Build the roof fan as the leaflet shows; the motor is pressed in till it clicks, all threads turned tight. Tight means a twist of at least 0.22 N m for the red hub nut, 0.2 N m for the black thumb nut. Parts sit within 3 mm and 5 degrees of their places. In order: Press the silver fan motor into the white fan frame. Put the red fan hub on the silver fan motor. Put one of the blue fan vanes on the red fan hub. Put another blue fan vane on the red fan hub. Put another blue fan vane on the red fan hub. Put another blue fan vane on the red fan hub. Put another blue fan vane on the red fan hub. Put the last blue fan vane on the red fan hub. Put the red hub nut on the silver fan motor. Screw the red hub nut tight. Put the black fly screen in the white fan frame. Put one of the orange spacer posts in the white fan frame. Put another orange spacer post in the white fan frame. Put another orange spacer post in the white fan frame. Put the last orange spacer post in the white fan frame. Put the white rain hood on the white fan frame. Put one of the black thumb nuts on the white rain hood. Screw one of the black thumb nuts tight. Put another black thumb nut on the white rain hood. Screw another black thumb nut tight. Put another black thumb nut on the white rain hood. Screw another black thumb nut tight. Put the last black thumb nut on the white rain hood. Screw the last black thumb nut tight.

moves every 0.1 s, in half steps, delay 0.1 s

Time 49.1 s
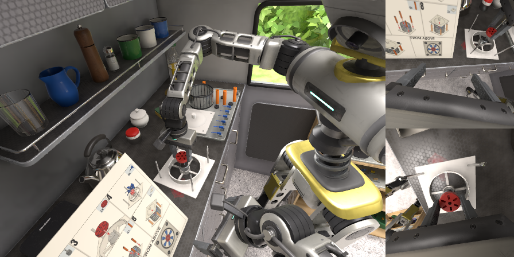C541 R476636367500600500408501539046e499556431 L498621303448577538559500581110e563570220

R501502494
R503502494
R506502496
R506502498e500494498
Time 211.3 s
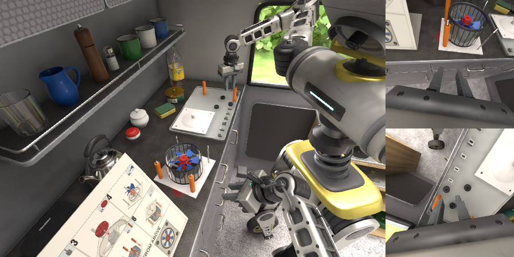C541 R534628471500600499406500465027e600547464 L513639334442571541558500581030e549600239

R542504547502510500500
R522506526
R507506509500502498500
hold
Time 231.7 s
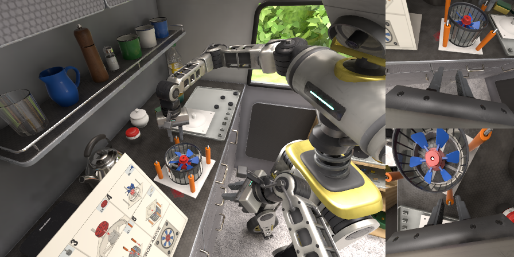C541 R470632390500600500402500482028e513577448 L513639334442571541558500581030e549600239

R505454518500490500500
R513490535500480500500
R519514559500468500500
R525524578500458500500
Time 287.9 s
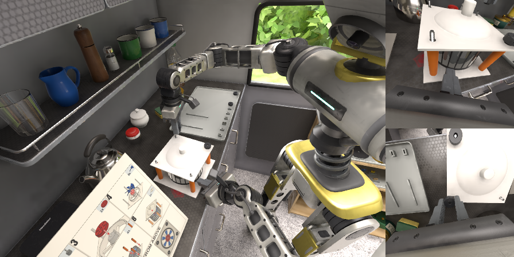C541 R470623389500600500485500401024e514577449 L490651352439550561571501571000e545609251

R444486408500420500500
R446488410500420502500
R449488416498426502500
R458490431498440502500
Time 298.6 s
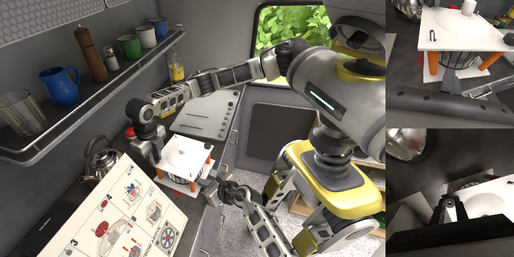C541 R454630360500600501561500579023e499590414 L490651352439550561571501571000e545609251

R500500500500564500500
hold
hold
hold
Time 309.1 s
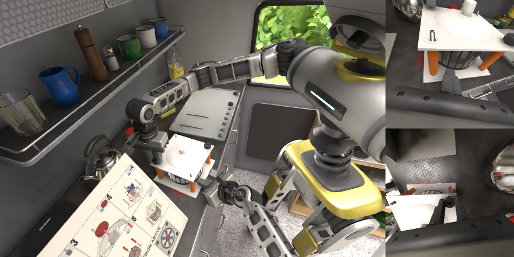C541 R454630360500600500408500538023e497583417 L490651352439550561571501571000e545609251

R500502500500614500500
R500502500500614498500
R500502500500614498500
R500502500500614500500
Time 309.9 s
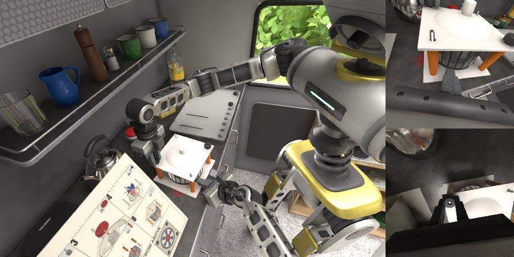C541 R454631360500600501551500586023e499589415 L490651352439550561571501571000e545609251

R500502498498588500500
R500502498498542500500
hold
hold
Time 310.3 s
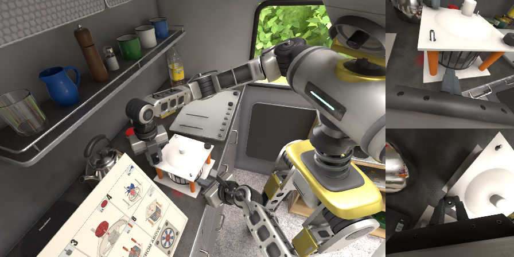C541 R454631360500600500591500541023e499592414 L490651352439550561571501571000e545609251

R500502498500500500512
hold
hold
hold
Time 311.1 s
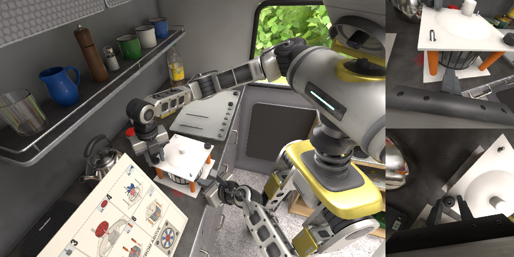C541 R454631360500600500584500554035e499591414 L490651352439550561571501571000e545609251

R498502500500390500500
R498500500500388500500
R498502500500388500500
R498502500500388500500
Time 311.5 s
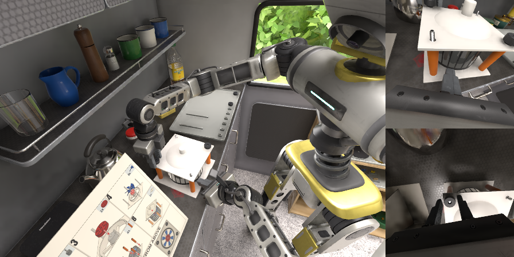C541 R454631360500600500518500598035e498588416 L490651352439550561571501571000e545609251

R498500500500388500500e495480506
R498502500502388500500
R498502500502388500500
R500502500500388498500
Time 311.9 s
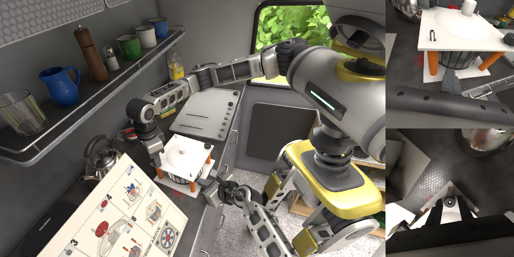C541 R454631360499600500439500579035e497584417 L490651352439550561571501571000e545609251

R498500500500388498500
R498502500500388500500
R498502500500388500500
R498500500500388500500e499486506
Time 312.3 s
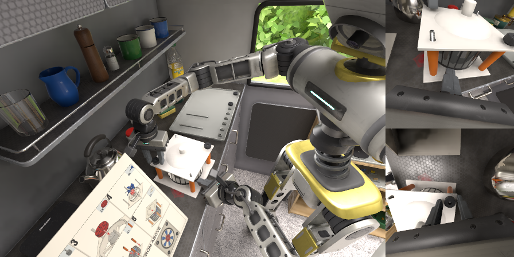C541 R454631360500600500400500507035e497582417 L490651352439550561571501571000e545609251

R498500500500388500500
R498502500500388500500
R498502500500388500500
R498502500500388500500
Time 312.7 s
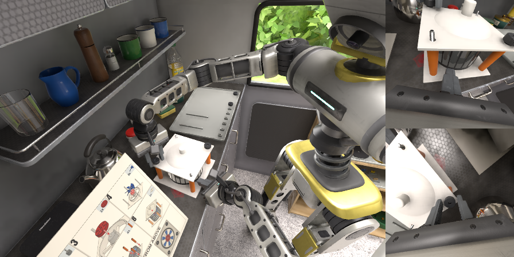C541 R454631360500600500429500430035e496580418 L490651352439550561571501571000e545609251

R498502500500388500500e498486504
R498502500500388500500
R498500500500396500465
R500502500500434500500
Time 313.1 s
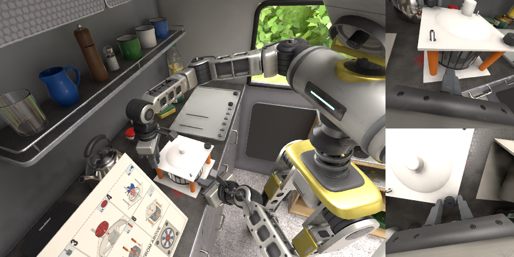C541 R454631360500600500505500400035e496577418 L490651352439550561571501571000e545609251

hold
R500502500500496498500
R500502500500508498500
R500502500500548500500
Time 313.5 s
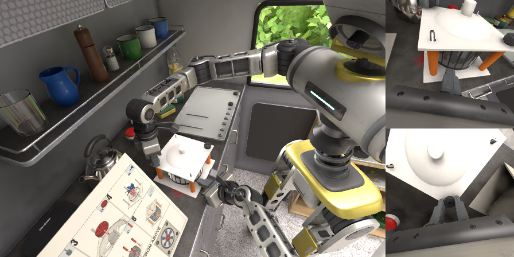C541 R454631360500600500534500406024e496577418 L490651352439550561571501571000e545609251

R500502500500588500500
R500502500500608500500
R500502500500612500500e500504498
R500502500500612500500
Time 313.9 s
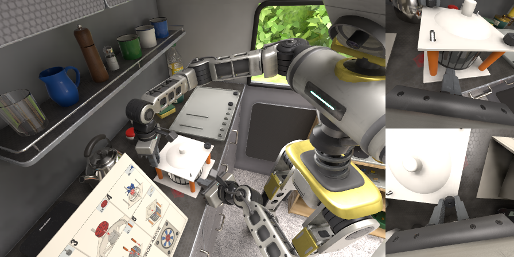C541 R454631360500600500480500402024e496579418 L490651352439550561571501571000e545609251

R500502500500614500500
R500502500500614500500
R500502500500612500500
R500502500500612500500
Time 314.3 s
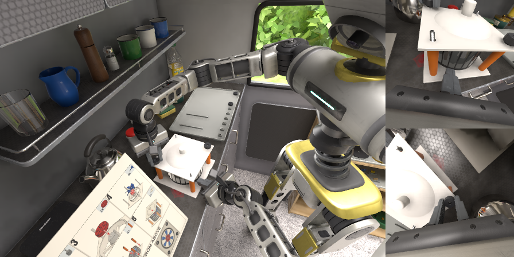C541 R454631360500600500413500450024e497580418 L490651352439550561571501571000e545609251

R500502500500614500500e502506500
R500502500500614500500
R500502500500612500500
R500502500500612500500
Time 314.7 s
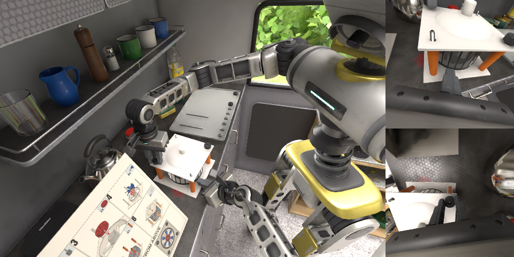C541 R454631360500600500405500532024e497582417 L490651352439550561571501571000e545609251

R500502500500614500500
R500502500500614500500
R500502500500612500500e502510498
R500502500500612500500
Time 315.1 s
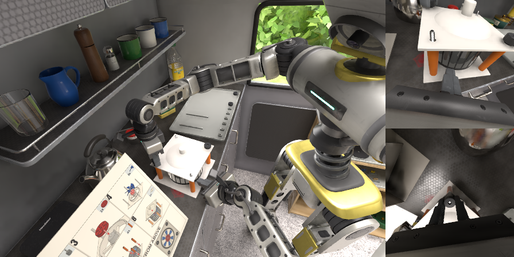C541 R454631360500600500460500592024e498586416 L490651352439550561571501571000e545609251

R500502500500614500500
R500502500500614500500
R500502500500612500500
R500502500500612500500e503512494
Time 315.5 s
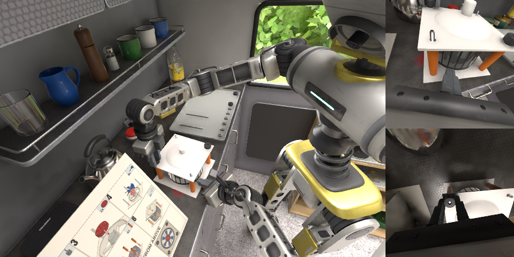C541 R454631360500600500542500591024e499589415 L490651352439550561571501571000e545609251

R500500500500604500500
R500500500500566500500
hold
R498500500500504500500
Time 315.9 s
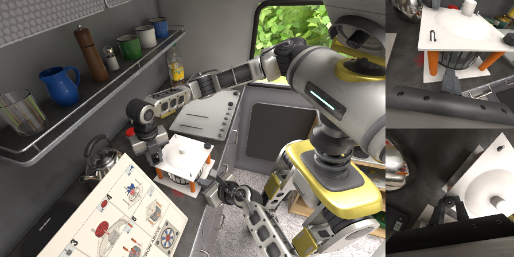C541 R454631360500600500591500542024e499591414 L490651352439550561571501571000e545609251

hold
R500500500500500500511
hold
R498502500
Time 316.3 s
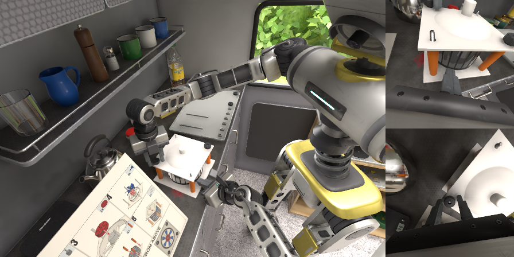C541 R454631360500600500591500541035e499591414 L490651352439550561571501571000e545609251

hold
R498502500500492500500
R498500500500456500500
R498500500500418500500
R498502500500400500500
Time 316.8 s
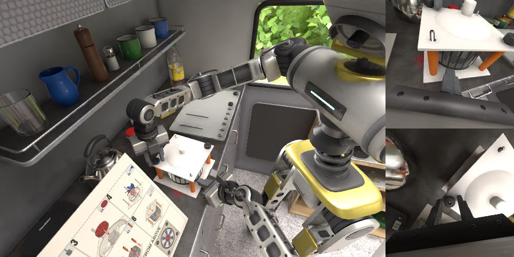C541 R454631360499600500585501553035e499591414 L490651352439550561571501571000e545609251

R498502500500396500500
R498500500500396500500e493480507
R498502500502396500500
R498502500500396500500
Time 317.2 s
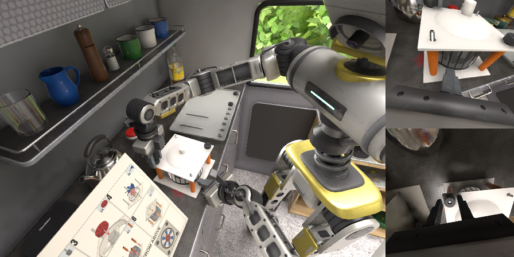C541 R454631360500600500525500597035e498588416 L490651352439550561571501571000e545609251

R500502500500396498500
R498500500500394500500
R498502500500394500500
R498502502500396500500
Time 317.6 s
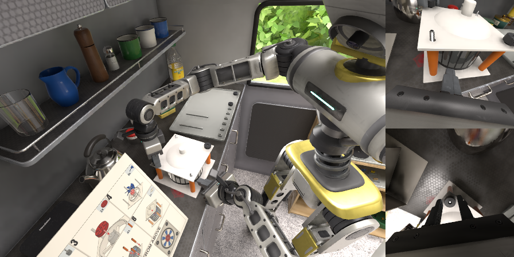C541 R454631360500600500448500586035e498585417 L490651352439550561571501571000e545609251

R498502500500396500500e496484504
R498500498500396500500
R498500500500396500500
R498502500500396500500
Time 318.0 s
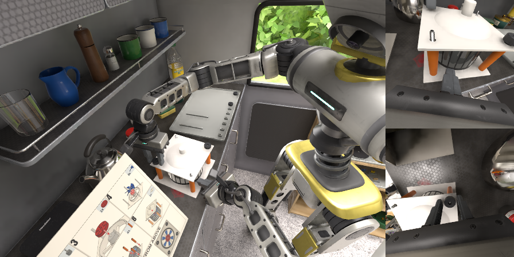C541 R454631360500600500403500524035e497582417 L490651352439550561571501571000e545609251

R498502500500402500465
R498502500500440500500
R498502502500478500500
hold
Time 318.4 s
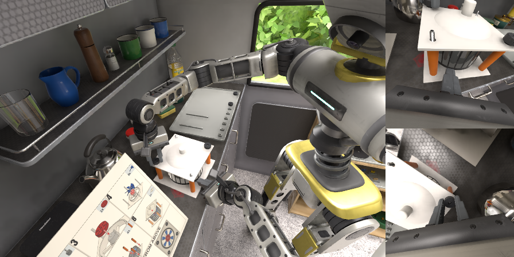C541 R454631360500600500408500461024e497581418 L490651352439550561571501571000e545609251

R498502500500508500500
R498502500500544500500
R498502500500580500500e500502500
R498502500500596500500
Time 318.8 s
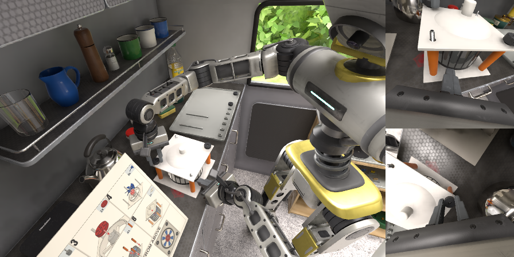C541 R454631360500600500404500472024e497581417 L490651352439550561571501571000e545609251

R500502502500600500500
R500502502500600500500
R500502500500600500500
R500502500500600500500
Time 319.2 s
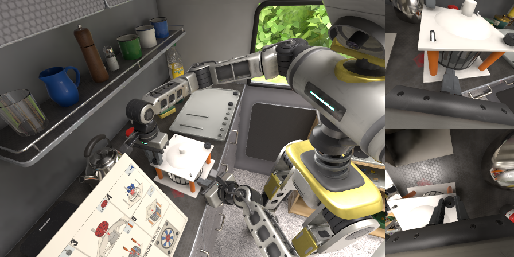C541 R454631360500600500410500544024e497583417 L490651352439550561571501571000e545609251

R500502500500602500500
R500502500500602500500e502506498
R500502500500594500500
R500502500500558498500
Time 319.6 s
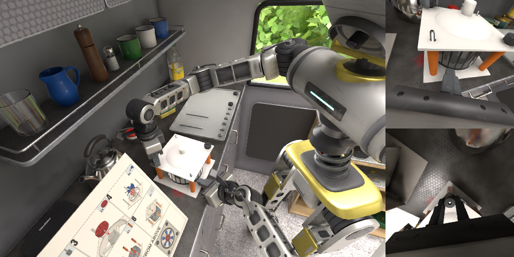C541 R454631360500600500465500594024e498585416 L490651352439550561571501571000e545609251

R500502500500522498500
hold
hold
R500502500500524500500
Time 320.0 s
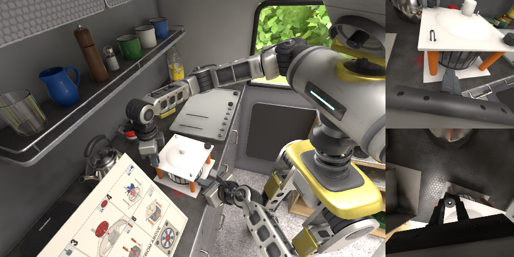C541 R454631360500600500490500599024e498586416 L490651352439550561571501571000e545609251

R500502500500542500500
R500502500500532500500
hold
hold
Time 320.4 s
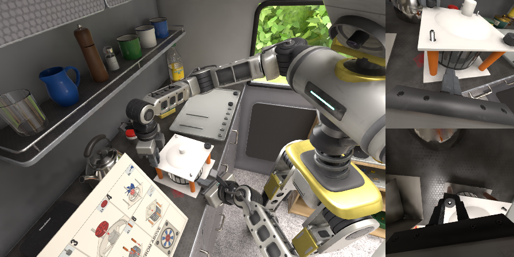C541 R454631360499600500509500600024e498587416 L490651352439550561571501571000e545609251

R500502500500518498500
R500502500500534498500
R498502498500526500500
hold
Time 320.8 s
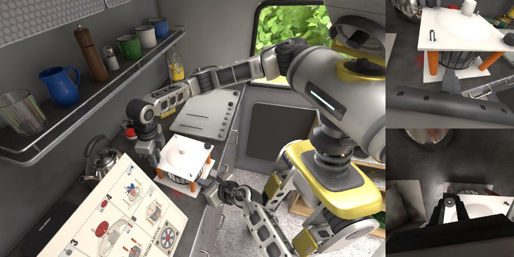C541 R454631360500600500521500598024e498587416 L490651352439550561571501571000e545609251

hold
R498502500500524500500
R498502500500548500500
R498502500500556500500
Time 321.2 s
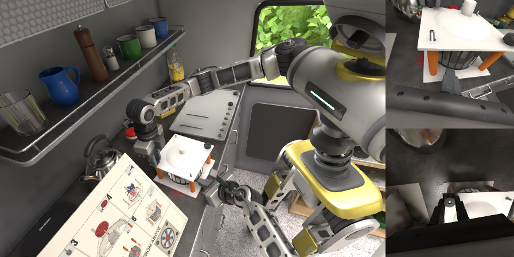C541 R454631360500600500532500595024e498588415 L490651352439550561571501571000e545609251

R498502500500552500500
R498502500500534500500
hold
hold
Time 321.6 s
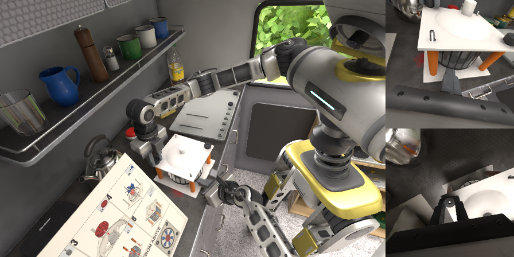C541 R454631360500600501561500579023e499590415 L490651352439550561571501571000e545609251

R498502498498504500513
hold
R498502500
hold
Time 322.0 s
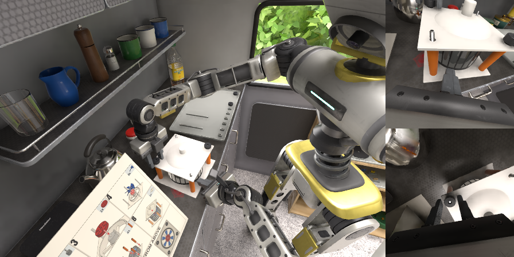C541 R454631360500600500562500578035e499590415 L490651352439550561571501571000e545609251

R498498500
R498480500e494484502
R502462506500500500497e493476511
R521464532e504474544
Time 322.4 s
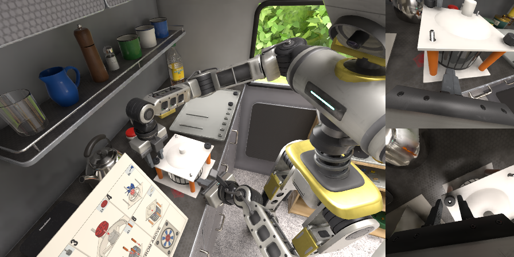C541 R454629360500600500563501578035e498588415 L490651352439550561571501571000e545609251

R541478561e518480575
R553492580500502498500e532478594
R557500586e542484593
R559504585500502498500e552490590
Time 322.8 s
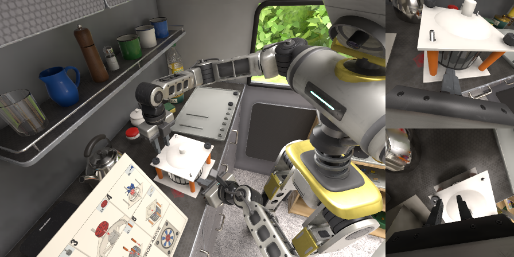C541 R462624371499600500563501577032e502584429 L490651352439550561571501571000e545609251

R559506585500502498500e559490585
R559508585500504498500
R557510586
R557514584
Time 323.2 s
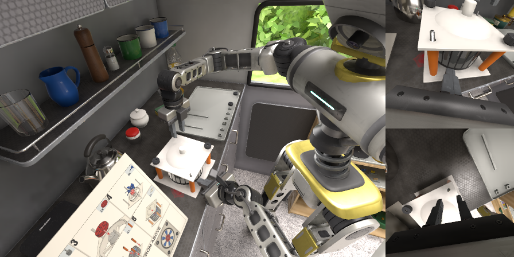C541 R474624390499600499565501576032e515581449 L490651352439550561571501571000e545609251

R557516584502502500500
R557518584
R557518584500502498500
R557520584500502498500
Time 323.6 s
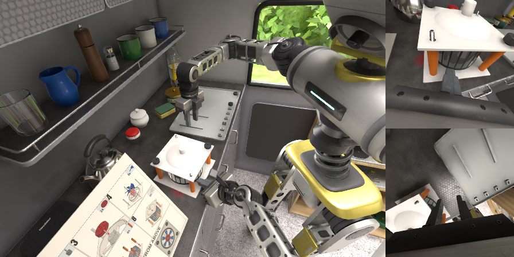C541 R487627408499600500566500575032e533573464 L490651352439550561571501571000e545609251

R557520584500502500500
R557520582500502500500
R559520581500504498500
R559520581
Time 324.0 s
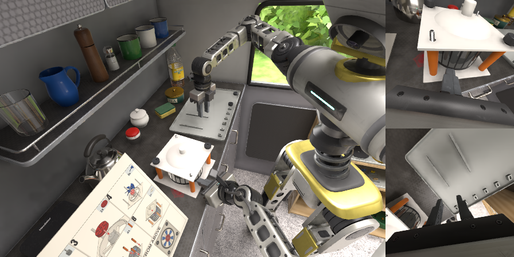C541 R500632427499600500567501574032e553558472 L490651352439550561571501571000e545609251

R561520579
R563518579500502500500
R563518579
R565518577502502500500
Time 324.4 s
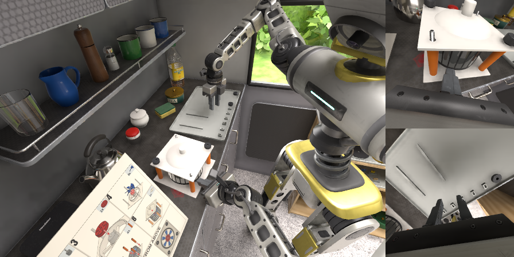C541 R513636444500600500568501573032e568542470 L490651352439550561571501571000e545609251

R564520575e547468482
R564520573500504498500e541478485
R560518567e535484487
R549514554
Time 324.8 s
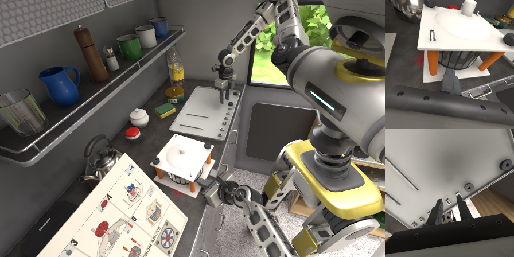C541 R528640461500600500570500572032e579534467 L490651352439550561571501571000e545609251

R535510539
R518508523
R503508508
R498506500
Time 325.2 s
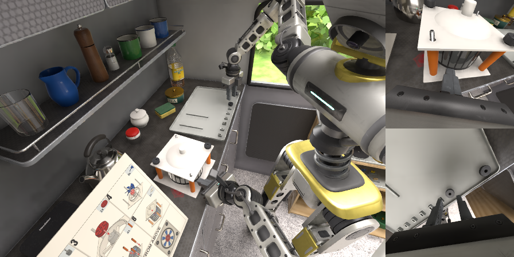C541 R536642470500600500570500571032e583533465 L490651352439550561571501571000e545609251

hold
hold
hold
R498516500
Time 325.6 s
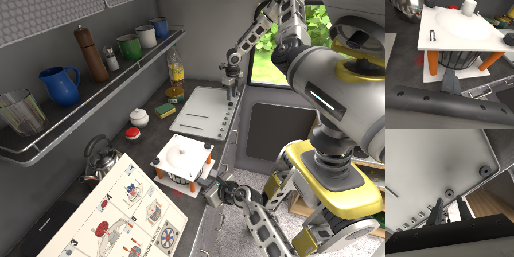C541 R536643470500600500570500571032e582533465 L490651352439550561571501571000e545609251

R496530500
R496538502
R498538502
R498532500
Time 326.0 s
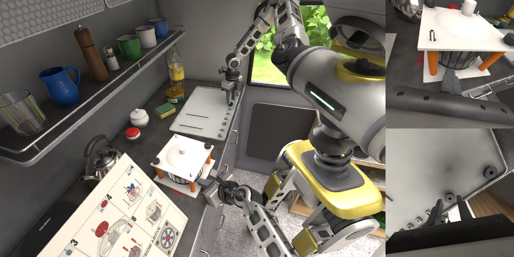C541 R535649471500600500570500571032e579536467 L490651352439550561571501571000e545609251

R498524500
R500512500
hold
hold
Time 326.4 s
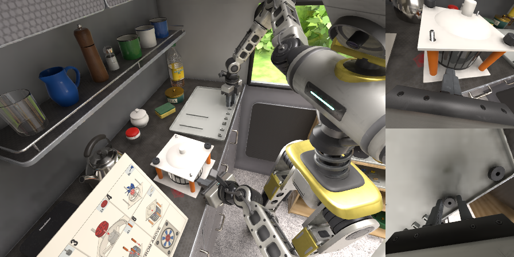C541 R535653470500600500570500571032e576539469 L490651352439550561571501571000e545609251

R498502500500500500467
hold
hold
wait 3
R498478500
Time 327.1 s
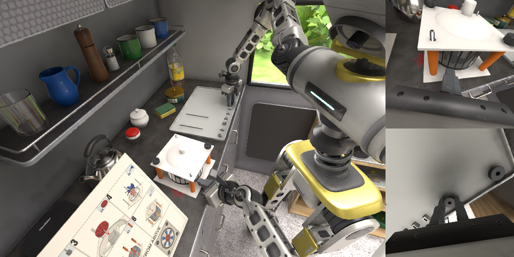C541 R535653470500600500570500571023e576539469 L490651352439550561571501571000e545609251

R496458498500496500500
R483456483500472500500
R465464469500444500500
R457474461500428500500
